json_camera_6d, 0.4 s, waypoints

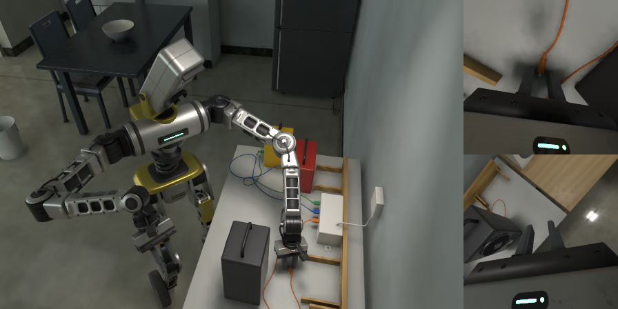R -179 308 1075, 39 90 20, -77 44 -46, 28. L 215 416 1421, 2 84 55, -98 12 -14, 26. Base. Camera 1274, -3 -75 -66
{"right": {"position": [-0.179, 0.308, 1.075], "rotation": [0.503, -0.024, -0.864, -0.771, 0.440, -0.461], "gripper": 0.028}, "left": {"position": [0.215, 0.416, 1.421], "rotation": [0.185, 0.535, -0.824, -0.982, 0.120, -0.142], "gripper": 0.026}, "base": [0.000, 0.000, 0.000]}

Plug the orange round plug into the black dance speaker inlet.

{"right": {"position": [-0.179, 0.308, 1.075], "rotation": [0.508, -0.022, -0.861, -0.766, 0.447, -0.463], "gripper": 0.028}, "left": {"position": [0.215, 0.416, 1.421], "rotation": [0.184, 0.534, -0.825, -0.983, 0.114, -0.145], "gripper": 0.000}, "base": [0.000, 0.000, 0.000]}
